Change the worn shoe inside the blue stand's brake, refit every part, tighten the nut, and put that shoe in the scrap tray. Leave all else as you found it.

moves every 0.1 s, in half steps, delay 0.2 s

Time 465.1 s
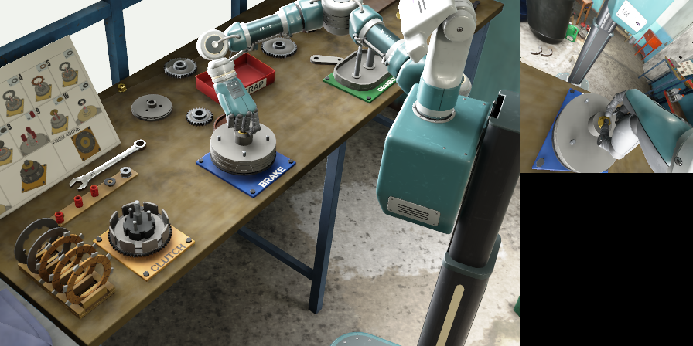C542 R500772589500600500543500410006t518532606i520561608m506545562r490542556l478541551e562709631

R498506500500618500500t502510495r500501500l500501500
R498504498500604500500t501507497i500491496
R498504498500562502500t500502499i500498499r500500499l501500500
R499504496500522502500t499499500i500501500r500499500l500499500
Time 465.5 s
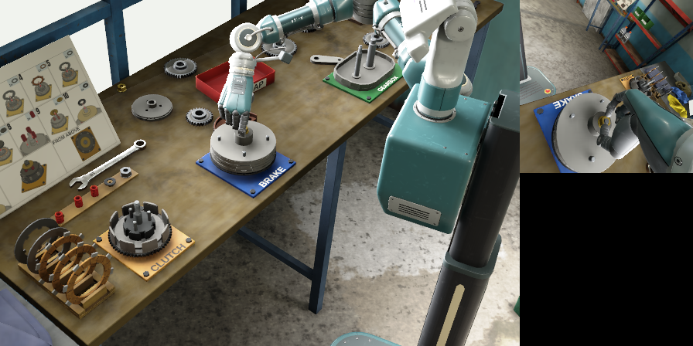C542 R500772590501600500467500406006t518532606i520561608m506545562r490543556l478542551e579706639

Rt499498500i500502500
Rt499497500i500503500
R501502496t499497500i500503500
Rt499495501i500504500
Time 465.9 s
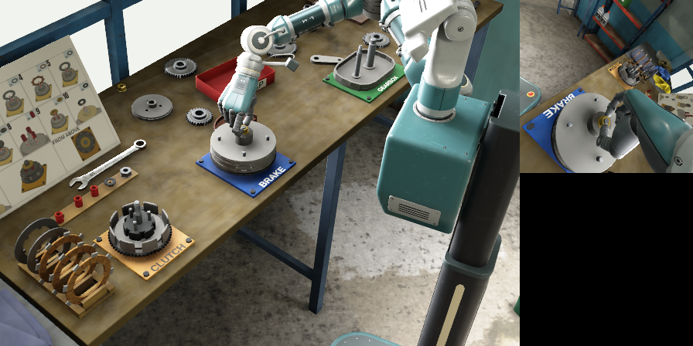C542 R500773590500600500458500409009t518530606i520563608m506545562r490542556l478541551e581705639

Rt499496500
Rt500498500m500500501
R502500498500486500500i499501500m500499505r500498503l501498502
R502500498500446498500t500501500i498501500m500498507r500499506l501499505e460512488
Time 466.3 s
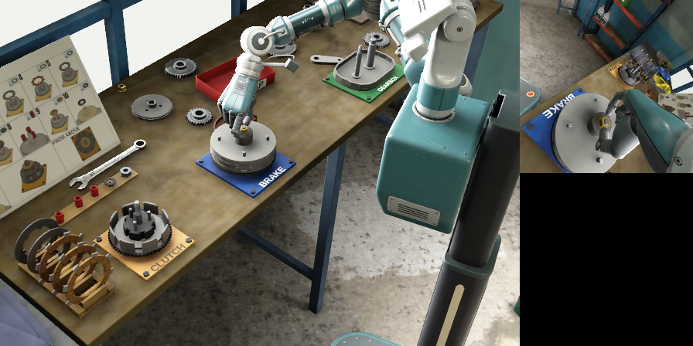C542 R500773590500600500458500409016t517525606i520567608m506545562r490542556l478541551e581705639

R501500496500408498500m500498508r500499505l501499504
R499498494500388500500m500500506
R501500494500384500500i499500500m500501505r500500502l500501503
R503498496500384500500r500500502l500500503
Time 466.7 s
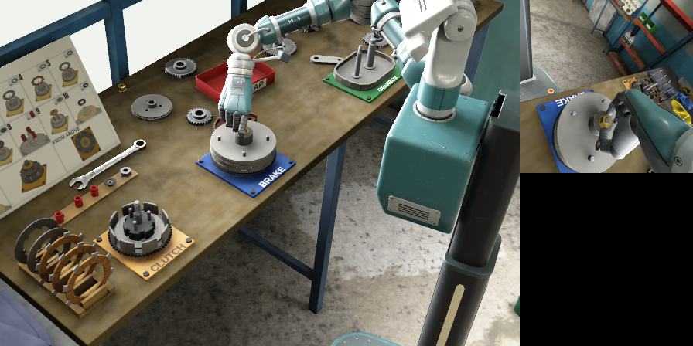C542 R500773590500600500509500400014t517526606i518568608m506543571r490540562l478539555e570708635

R505498497500384498500r500500502l500500503
R505498497502384498500r500500502e422498442
R503498496502384498500r500500502l501500501
R502498498502384498500r500500502l501500501e446472445
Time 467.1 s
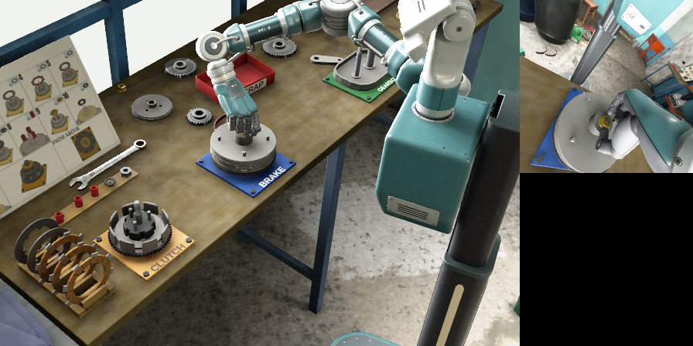C542 R500773589500600499578500438015t517526606i517568608m506544574r490540564l478539559e554710625

R502498498502384500500e456448445
R502496498502384500500e470444453
R502496498502384500500
R502498500500384498500
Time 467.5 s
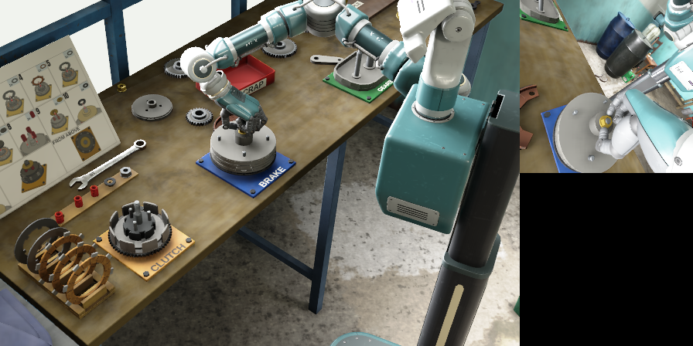C542 R501773590499600500599501513015t517526606i517568608m506544574r490540566l479539560e546701615

R502500500500384498500
R502498500500386500500e517470505
R502498498500386500500
R500498498500386500500
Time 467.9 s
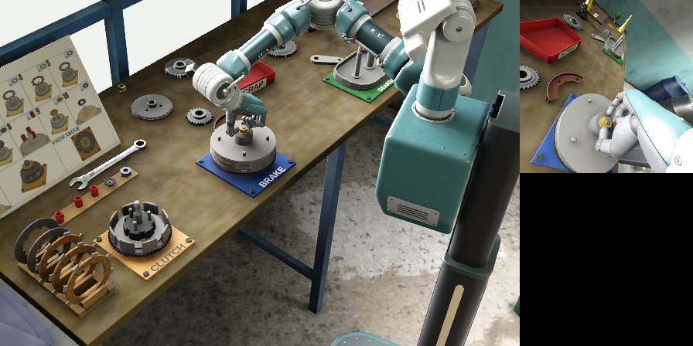C542 R501773590500600500559500581015t517526606i517568608m506544574r490540566l479539560e547696615

R500500498500384500500
R500500498500384500500
R500498498502386500500
R500498498502386500500
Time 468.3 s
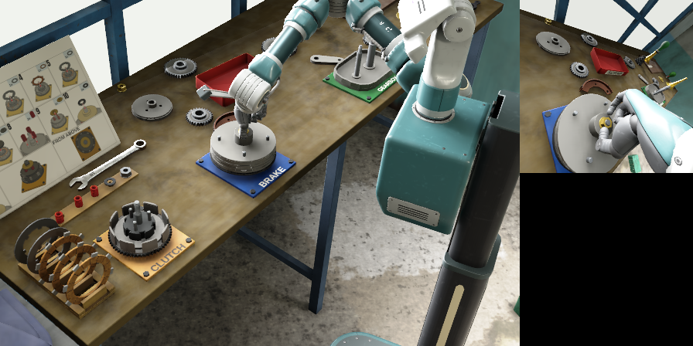C542 R501773590500600499483501598015t517526606i517568608m506544574r490540566l479539560e556692621

R500498498500386500500
R500500498500384500500
R500500500500388500500t500504500i500496500
R500500500500396500500i501495500
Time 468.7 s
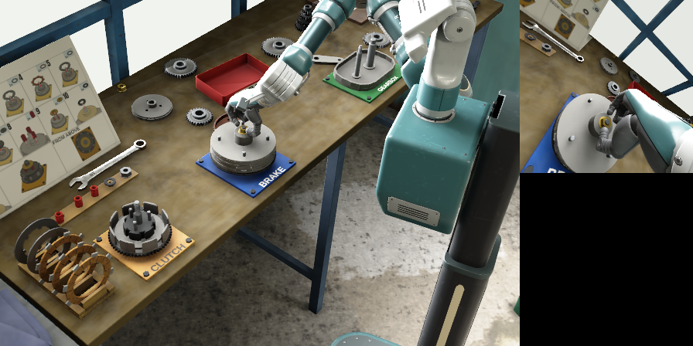C542 R501773590501600500417501556015t517526606i517568608m506544574r490540566l479539560e574693633

R500500498498404500500t501504500i501495500e565500521
R498498498498434502500i501495500
Rt500502500i500500499
R498500500498498500500t500502500e507514505
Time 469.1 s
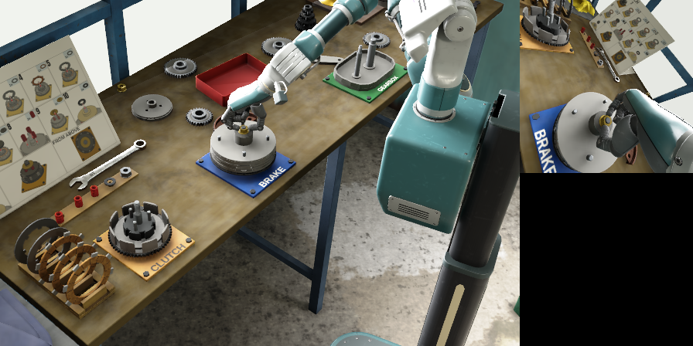C542 R501773590500600501400500495008t518530606i518563608m506544574r490540566l479539560e587694638

R500500500500506500500t500504498i501493497e505520507
R500500500500508500500t501514493i503483492m500500497r500500497l500500498e503520507
Rt503523486i505477485e503516507
R500500498500504500500t503524485i505476483m500500497r500500497l501500497
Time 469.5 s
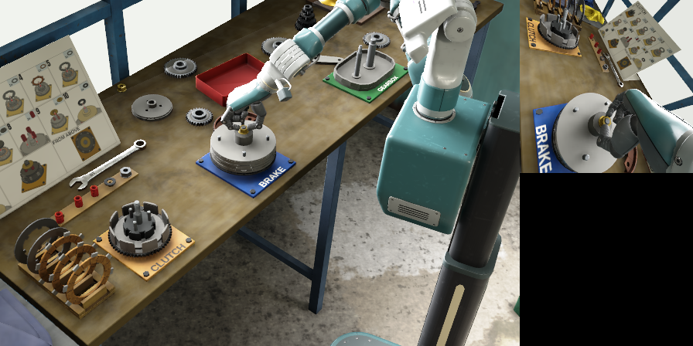C542 R501773591500600500400500495006t518531606i518561607m506544573r490540565l479539559e588697639

Rt503526484i505475483m500500497r500500497
Rm500500497l501501498
Ri506475482m500500497r500500497l500500498
Rm500500497r500500497l500500498
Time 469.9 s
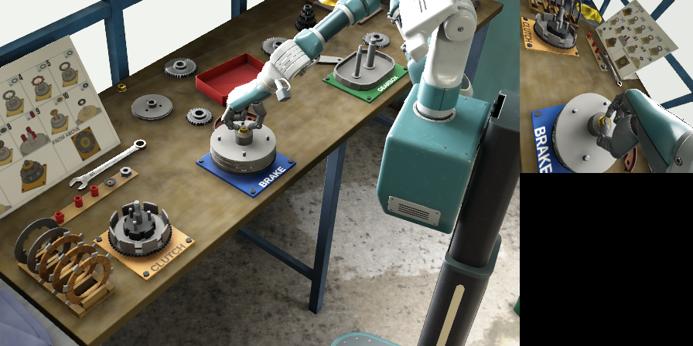C542 R501773591500600500400500497006t518532607i518561608m506544569r490540562l479540556e588698639

R500502498500514500500e499514504
R500502498500550500500i506475481m500500497r500501497l500501498e478524500
R500502498500586500500
R501502496500604500500
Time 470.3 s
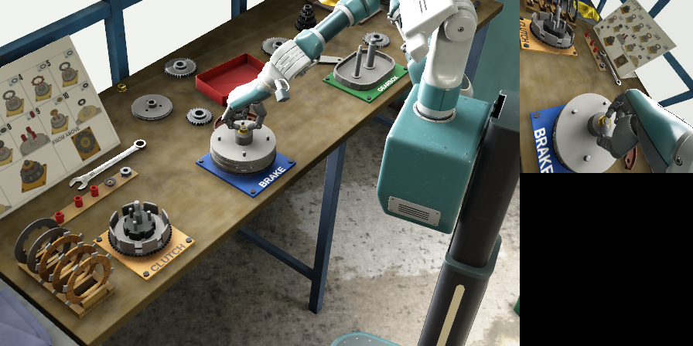C542 R501773591500600500401500510006t519532607i518561609m506544566r490540559l479540554e586700639

R501502496500608500500m500501498r500501499l500501498
R498502498500610500500e403486453
R498502498502610500500
R498502498502610500500r499501499e411486442
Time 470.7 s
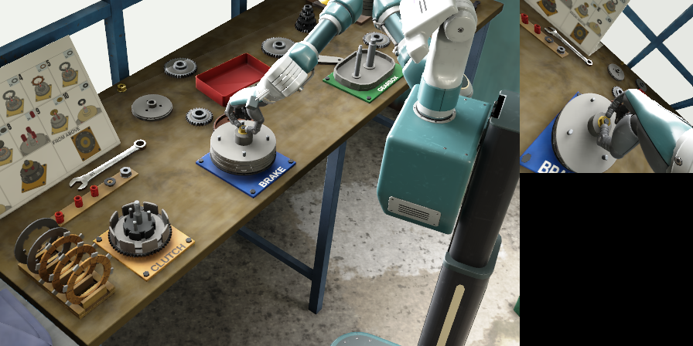C542 R501773591500600499432501574006t518532607i518561609m506545563r490541557l478541551e570699633

R498502498502610500500
R498502498502608500500e431494444
R498502498500608500500e442484442
R498502498500608500500e451480446
